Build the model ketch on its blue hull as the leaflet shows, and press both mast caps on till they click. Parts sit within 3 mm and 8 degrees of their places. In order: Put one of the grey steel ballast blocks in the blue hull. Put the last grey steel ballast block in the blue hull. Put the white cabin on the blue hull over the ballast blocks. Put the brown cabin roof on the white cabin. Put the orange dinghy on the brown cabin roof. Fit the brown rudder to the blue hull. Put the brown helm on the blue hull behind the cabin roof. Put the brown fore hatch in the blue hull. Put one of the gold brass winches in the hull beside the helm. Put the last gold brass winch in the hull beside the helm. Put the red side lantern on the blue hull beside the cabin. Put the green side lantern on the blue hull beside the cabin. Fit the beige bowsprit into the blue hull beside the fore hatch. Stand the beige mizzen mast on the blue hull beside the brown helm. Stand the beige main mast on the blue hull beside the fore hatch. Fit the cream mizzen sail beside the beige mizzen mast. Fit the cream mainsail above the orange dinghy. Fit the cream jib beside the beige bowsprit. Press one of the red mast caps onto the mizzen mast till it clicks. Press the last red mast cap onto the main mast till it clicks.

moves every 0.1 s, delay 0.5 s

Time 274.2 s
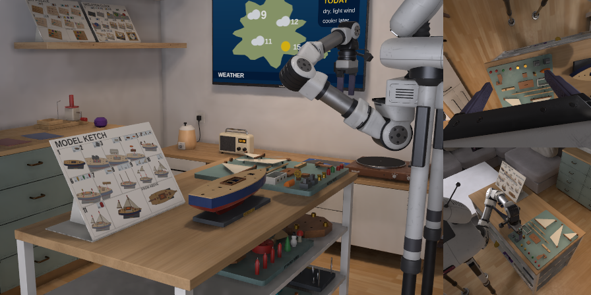C511 R611545732500600499446499416110e556520668

hold
R500498500
R500491500e500491500
R500482500e500482500
R500475500e500476500
R500472500e501475501
R500474500e501476501
R500477500e500477500
R500478500e500477500
R500479500e500477500
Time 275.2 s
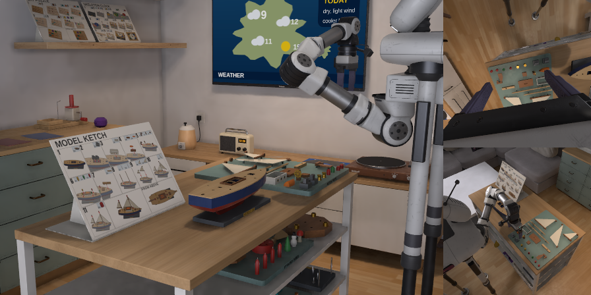C511 R611540732500600499447499415110e557516668

R500483500e499480499
R500491500e499487499
hold
hold
hold
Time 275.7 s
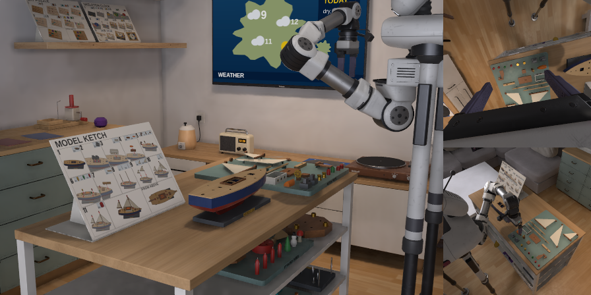C511 R611527732500600499447499415110e557504668

hold
hold
R500500500 B495504499
B485513497
B474523495
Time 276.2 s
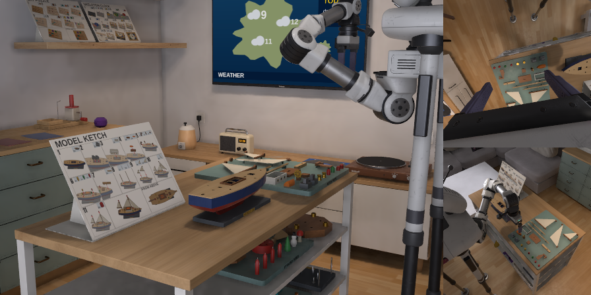C511 R611524732500600499447499415110e556498668

B467529494
B466529494
B473524495
B485513497
hold
hold
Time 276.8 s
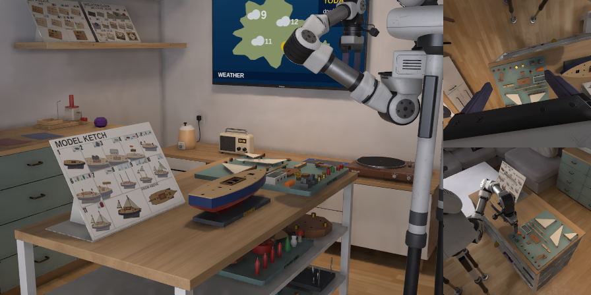C511 R614524724500600499446499416110e559498662

hold
hold
hold
hold
R499502500500499500460
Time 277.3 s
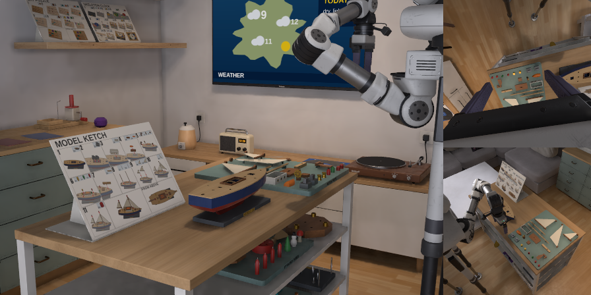C511 R619524712500600499445499417110e563498649

R494511499500494500460
R488522498500488500460
R483531498500484500500
R480535498500481500460
R479537498500480500460
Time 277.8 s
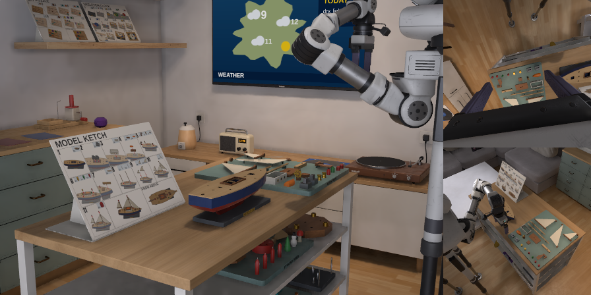C511 R619524713500600499445499417110e563498650

R479537497500480500460e498510475
R479537497500480500460e500508476
R479537497501480500460
R479537498501480500500
R479537498500480501466
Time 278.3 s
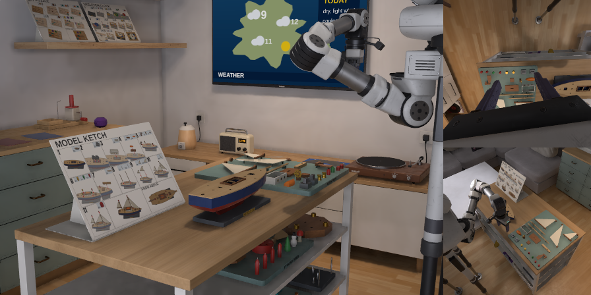C511 R612537712500600499467499405070e561503643

R479537497500480501500e493522489
R479537497500480500500e491527490
R479537498500480500500e494522490
R479537498500480500500e499513488
R480537497500480501500
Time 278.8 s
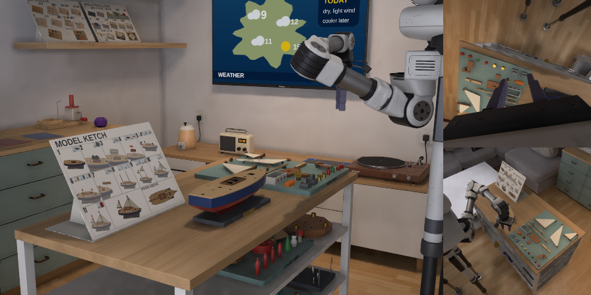C511 R601557710500600499503499400035e560508631

R479537497501480501500
R479537497501480500500
R479537497500480500500
R479537497500480500500
R479537497500480501500
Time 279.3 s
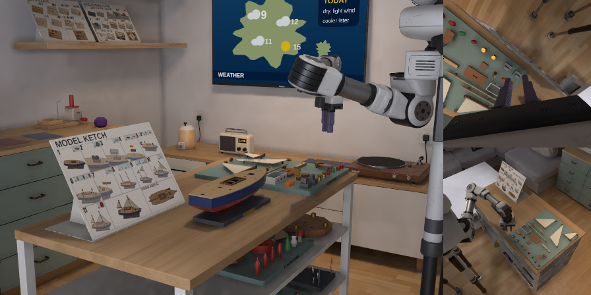C511 R590576709501600499538499407022e558518625

R479537497501480501500
R480536498501481500500
R486533498500486500500
R491528498500491500500
R497517500500496501500
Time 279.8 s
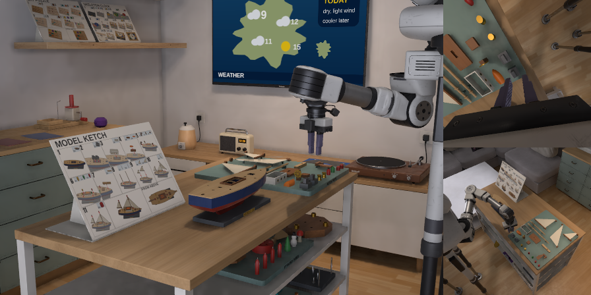C511 R580595707501600499568499427022e557524621

R499506500
hold
hold
hold
R502506500500500499500
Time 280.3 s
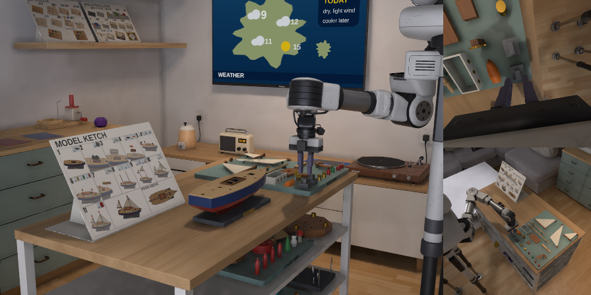C511 R572612706501600500584499446022e556532620

R504511500500501499500
R503513500
R502511500
R500507500
hold
hold
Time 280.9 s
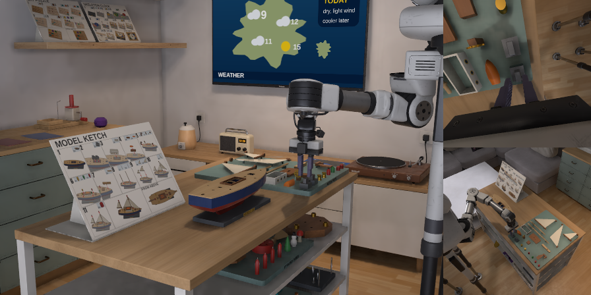C511 R573614706501600500585499447022e556533620

R500500500500500500478
hold
hold
hold
hold
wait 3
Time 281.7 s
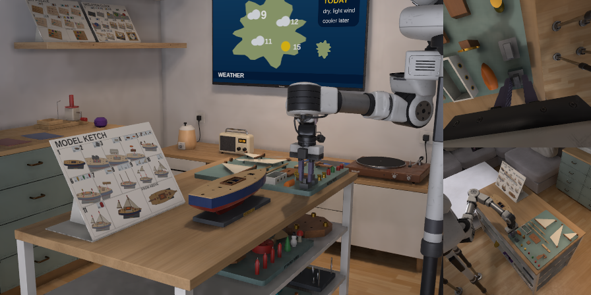C511 R574618706501600500584499446022e555535621

R500492500
R500482499
R496469496
R490462490
R476467479
R464477469
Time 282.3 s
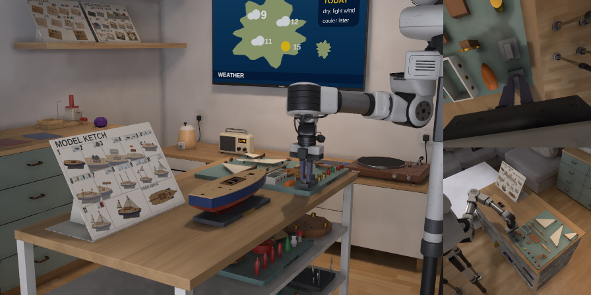C511 R574618706501600500584499446012e555535621

R458483463
R457484461e521499464
R457483461
R457484461
R457485462
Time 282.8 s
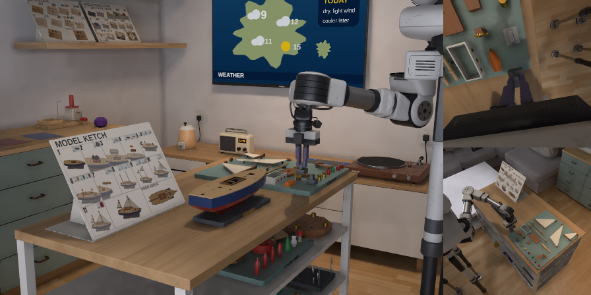C511 R567603700501600500584500446012e559528614

R457486462
R457487462
R457489461
R457491461
R457493461
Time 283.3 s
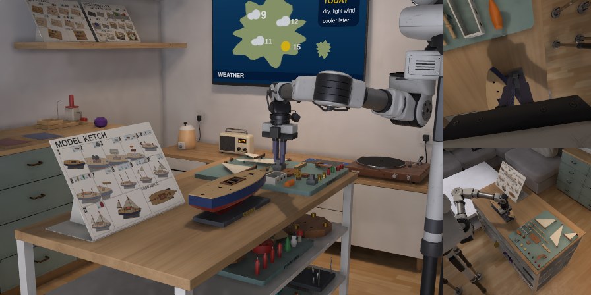C511 R545595681501600500584499446012e570526596

R457494461
R458497463
R466505470
R476513479
R488514490
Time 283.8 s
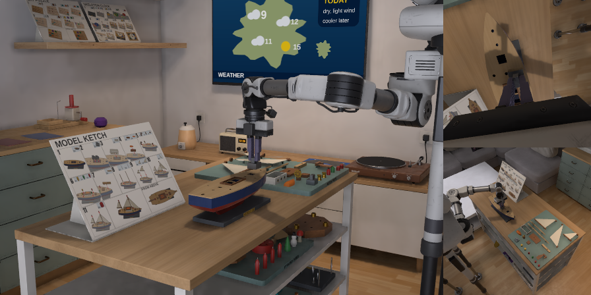C511 R524590663501600500584500446012e575526589

R496510497
hold
hold
R500499500500499500500
hold
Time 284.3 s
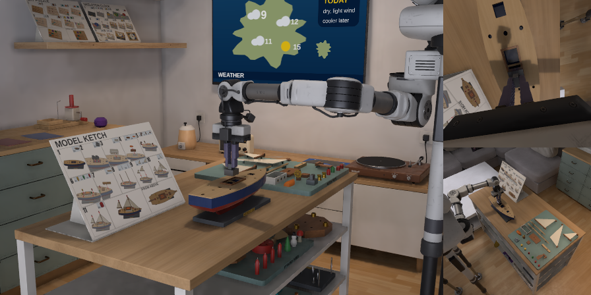C511 R505592646501600500584500446012e575530589

hold
R500503502
R500506503500500501500
R500508502
R500508500
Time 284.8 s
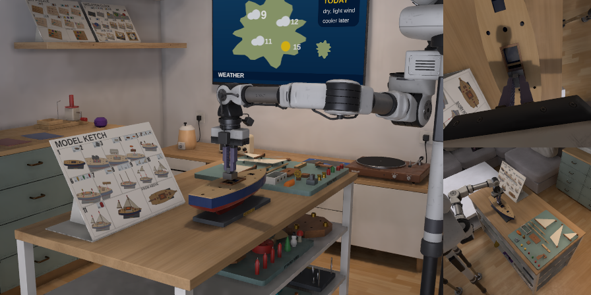C511 R504594646500600500584500446012e574531589

R500510500
R500512501
R500513500
R500513500
R500508500
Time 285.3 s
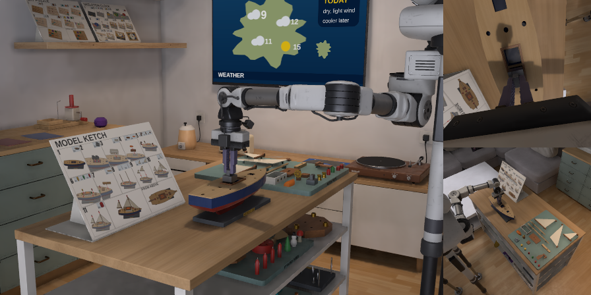C511 R504596647499600500584500446012e574532589

hold
hold
R500501500500500500510
hold
hold
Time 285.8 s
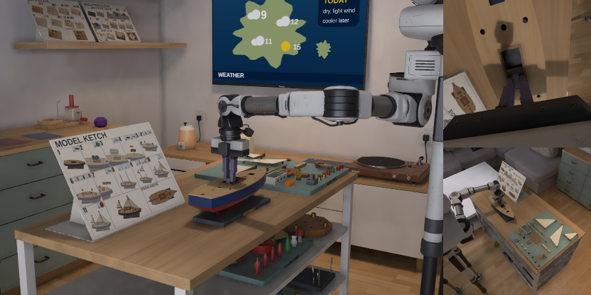C511 R504603647499600500584500446012e574535589

hold
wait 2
R500495500
R500483500
R507478506
R518482517
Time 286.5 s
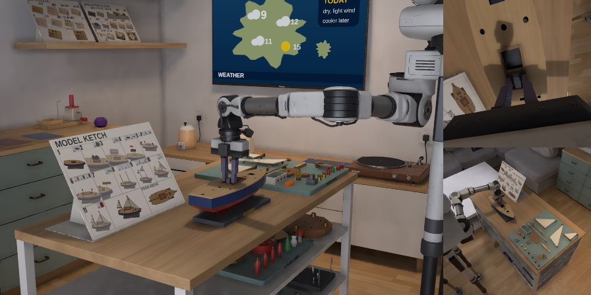C511 R504603647500600500584500446021e573535589

R529492528
R536501535
R540507538
R541508540
R542508540
R542508540
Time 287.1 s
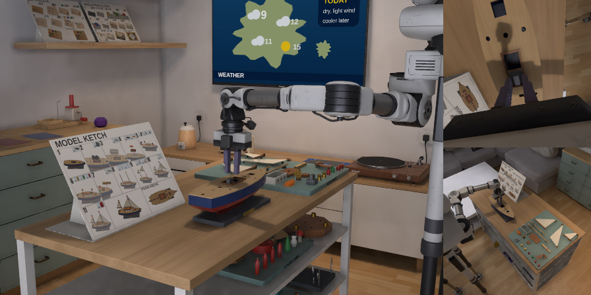C511 R507596650499600500584500447022e574532589

R541508540
R541508540
R541508540
R542508540e482505525
R542508540500500499500
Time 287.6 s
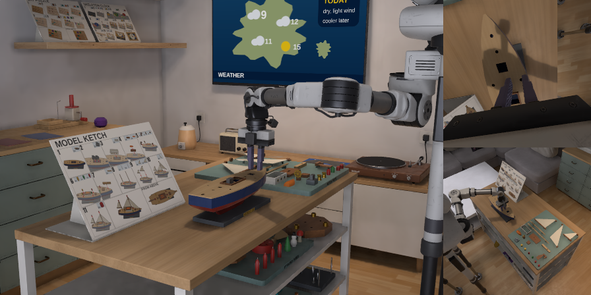C511 R528598669499600500585500447022e573530591

R541508540
R541508540
R542508540
R542508540501500499500
R542508540
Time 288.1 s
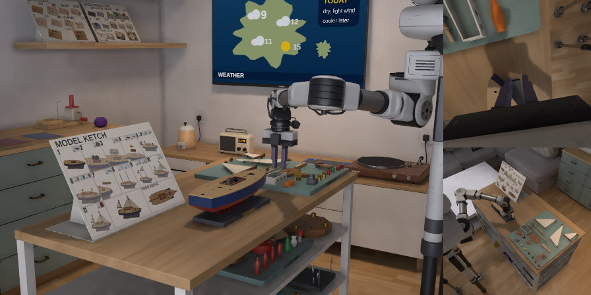C511 R549602689499600500585500447022e565530601

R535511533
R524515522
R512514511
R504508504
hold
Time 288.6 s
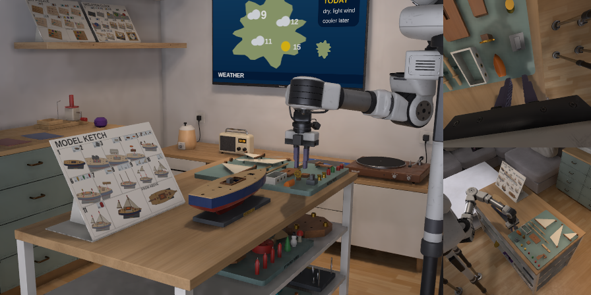C511 R571606709500600499585499447022e555531622

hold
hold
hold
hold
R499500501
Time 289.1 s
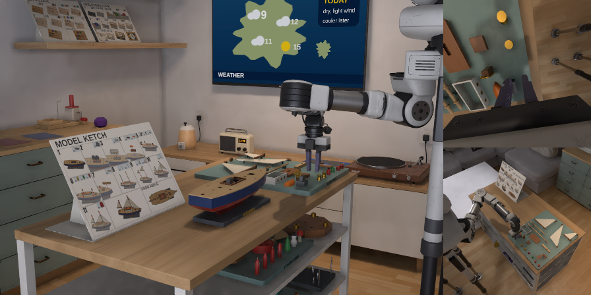C511 R582612719501600500585499447022e552535636

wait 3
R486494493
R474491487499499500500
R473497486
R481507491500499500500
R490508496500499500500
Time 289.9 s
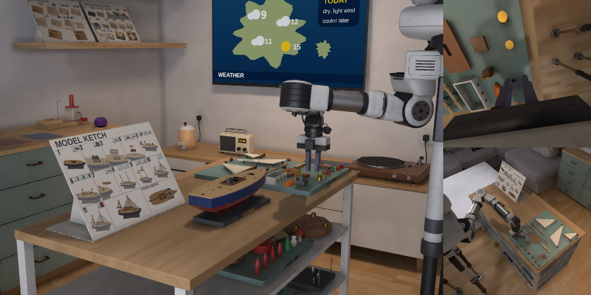C511 R582612719501600500584499447022e552535636

hold
hold
hold
hold
R501506500
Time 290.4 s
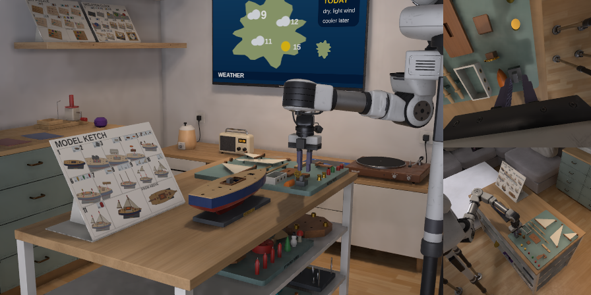C511 R572612715501600499585499448022e553534629

R501512500501500501500
R501515500
R500512500
R500507500
hold
hold
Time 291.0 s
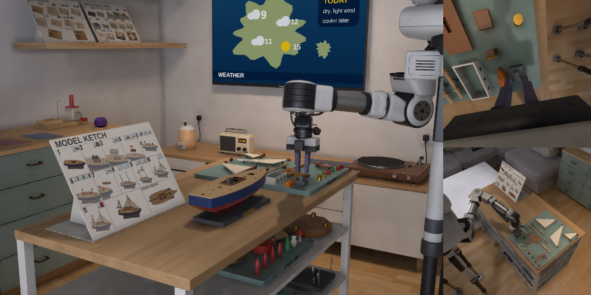C511 R572613715501600499585499448022e553535629

R500500500500500500478
hold
hold
hold
hold
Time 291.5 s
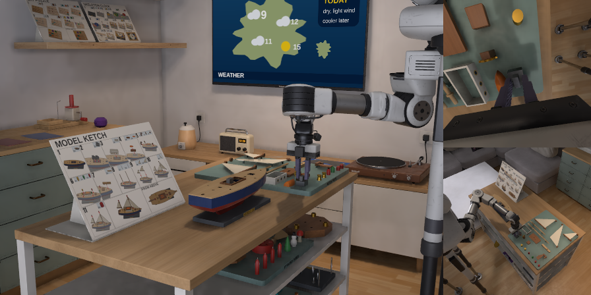C511 R572618715500600500585500448022e553537629

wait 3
R500492500
R499482500
R496470497e504486492
R492464491e506485485
R480467480
R468476470
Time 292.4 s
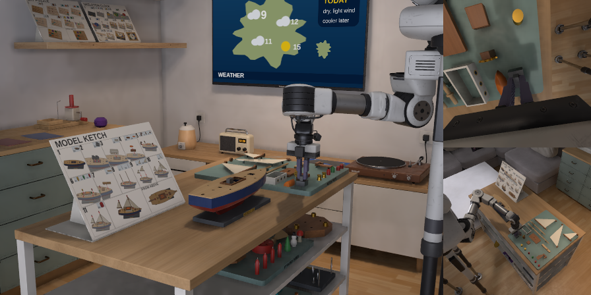C511 R572618715500600500585500448012e553537629

R462483463500501500500
R461484462
R462483462
R462484462
R461485462
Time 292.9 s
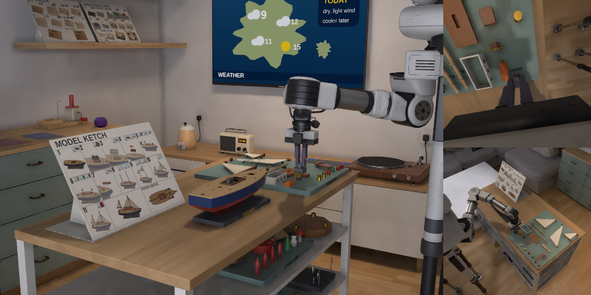C511 R568604711500600500585500448012e555531622

R461486462
R461488462
R461489462
R460491462
R461492462500501501500
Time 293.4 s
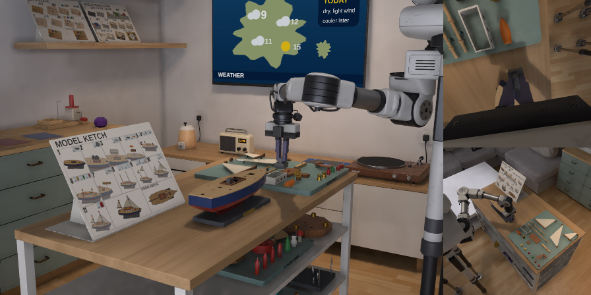C511 R548596692500600501585500447012e564528603

R461494461
R462496463
R470506470
R480514480
R490514491
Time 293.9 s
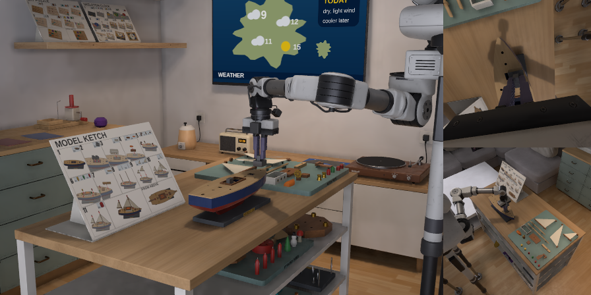C511 R527590673500600501585500447012e571527594

R496509497
R500504500
hold
hold
hold
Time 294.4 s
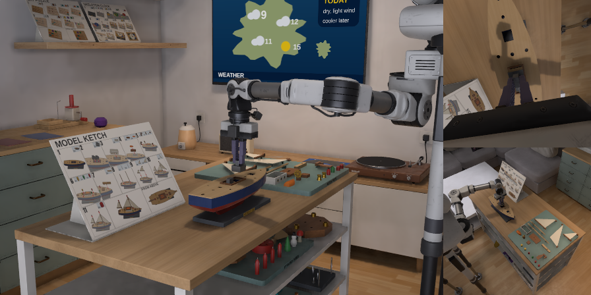C511 R511590657500600501584501446012e573530591

R500502500499500499500
R500505500499500498500
R500507500
R500508500
R500510500
R500512500
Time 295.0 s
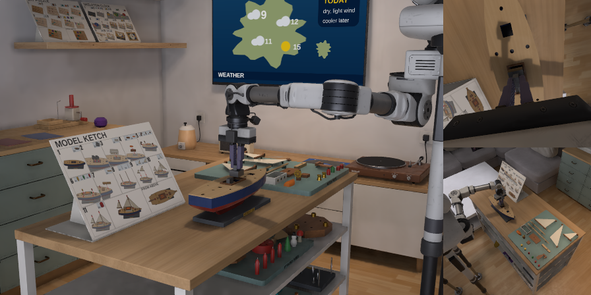C511 R510594656499600501584501446012e573531590

R500513500
R500512500
R501507500
R501502500
R500500500
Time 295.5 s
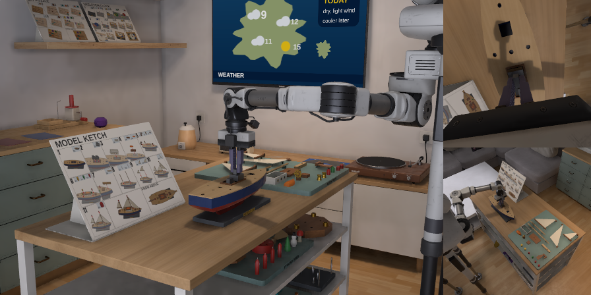C511 R510598656501600500584499446012e572533591

hold
R500500500500500500510
hold
hold
hold
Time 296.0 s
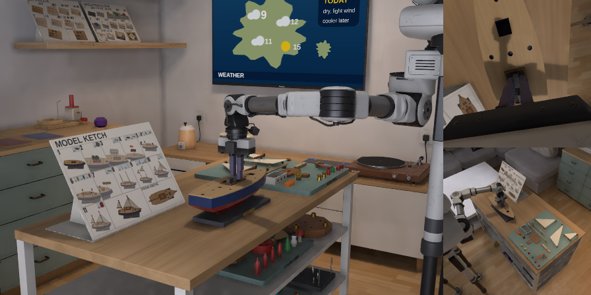C511 R510603656501600500584499446012e572535591

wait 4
R500489500
R501478502500500500540
R506474513
R513479526
R519488538
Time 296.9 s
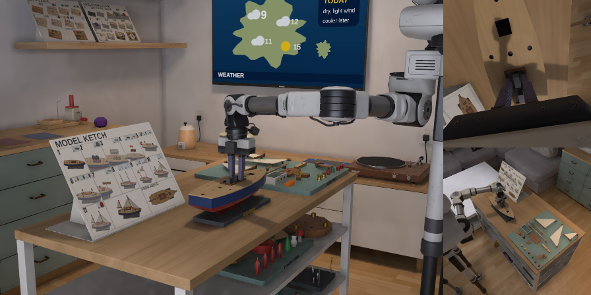C511 R510603656501600500584499446022e572535591

R522496544
R524503547
R524508548
R524512547e483507525
R524513546
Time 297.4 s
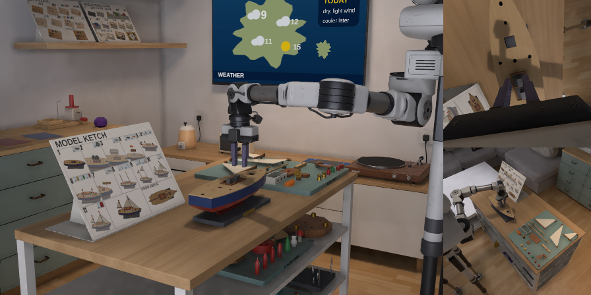C511 R513593663501600500584499446032e571531593

R523514546
R523515546
R523516546
R523516545
R523516545
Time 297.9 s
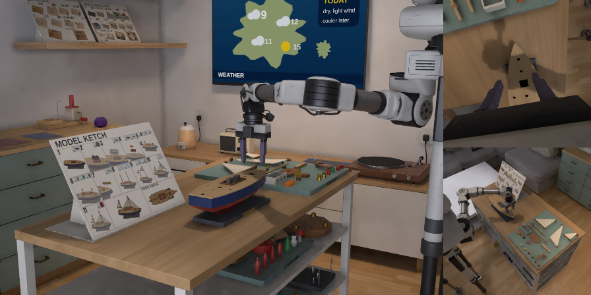C511 R526596686501600499584499446062e564530603

R523516546
R523516545
R522517542
R516518530
R509518517
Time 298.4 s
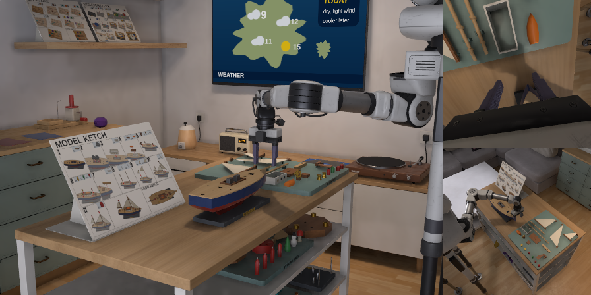C511 R538604710501600499584499446062e556534620

R503512506
R501505502
hold
hold
R499507500500501500500
